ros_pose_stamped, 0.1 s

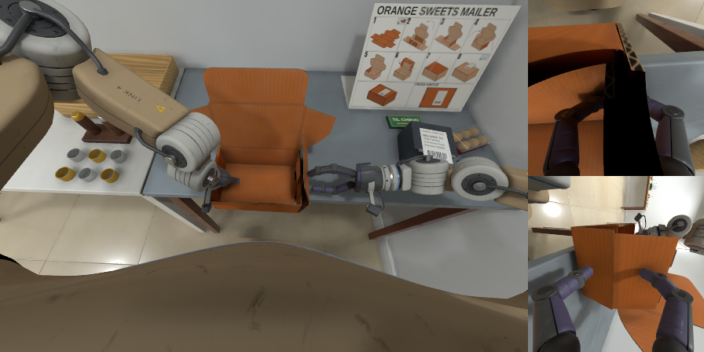R 292 -117 898, 4 95 -31, 2 31 95, 68, tips 0 -42 142, 0 43 143. L 327 141 803, 34 0 -94, 2 100 1, 4, tips 0 13 129, 0 -8 129. Base. Head 3 63. Camera 83 0 1336, 45 2 -89, 4 -100 0
right_pose: {position: {x: 0.2924, y: -0.1168, z: 0.8978}, orientation: {x: 0.021, y: 0.810, z: 0.586, w: 0.012}}
right_gripper: {position: 0.0678}
right_thumb: {thumb_x: 0.0000, thumb_y: -0.0417, thumb_z: 0.1416}
right_index: {index_x: 0.0000, index_y: 0.0427, index_z: 0.1430}
left_pose: {position: {x: 0.3271, y: 0.1410, z: 0.8025}, orientation: {x: 0.010, y: 0.985, z: 0.002, w: 0.172}}
left_gripper: {position: 0.0044}
left_thumb: {thumb_x: 0.0000, thumb_y: 0.0127, thumb_z: 0.1289}
left_index: {index_x: 0.0000, index_y: -0.0083, index_z: 0.1291}
base: {forward: 0.0000, left: 0.0000, turn_left: 0.000}
head: {pan: 0.044, tilt: 1.103}

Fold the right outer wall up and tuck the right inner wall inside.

right_pose: {position: {x: 0.3098, y: -0.0886, z: 0.8885}, orientation: {x: 0.008, y: 0.842, z: 0.539, w: 0.019}}
right_gripper: {position: 0.0687}
right_thumb: {thumb_x: 0.0000, thumb_y: -0.0418, thumb_z: 0.1416}
right_index: {index_x: 0.0000, index_y: 0.0435, index_z: 0.1432}
left_pose: {position: {x: 0.3279, y: 0.1411, z: 0.7971}, orientation: {x: 0.010, y: 0.984, z: 0.002, w: 0.178}}
left_gripper: {position: 0.0000}
left_thumb: {thumb_x: 0.0000, thumb_y: 0.0062, thumb_z: 0.1261}
left_index: {index_x: 0.0000, index_y: 0.0014, index_z: 0.1239}
